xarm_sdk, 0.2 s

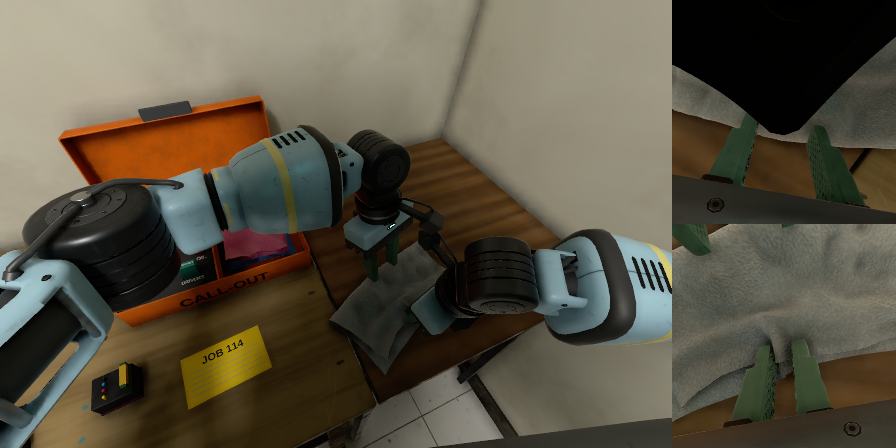R 408 -170 816, 26 18 -95, 55 -84 -1, 15. L 481 -119 854, -17 -12 -98, -60 80 0, 40. Base. Head -6 49. Camera 192 -8 1306, 66 -7 -75, -10 -100 0
right.set_servo_cartesian([408.2, -170.3, 816.0, -179.7, -18.7, 33.3])
right.set_gripper_position(116)
left.set_servo_cartesian([480.9, -119.3, 854.0, 179.8, -12.0, -143.0])
left.set_gripper_position(312)
base.move(0.0, 0.0, 0.0)
head.move(-5.7, 48.7)

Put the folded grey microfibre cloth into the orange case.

right.set_servo_cartesian([408.3, -169.3, 813.0, -179.7, -18.7, 33.3])
right.set_gripper_position(69)
left.set_servo_cartesian([481.3, -119.4, 854.0, 179.7, -12.0, -143.0])
base.move(0.0, -0.1, 0.0)
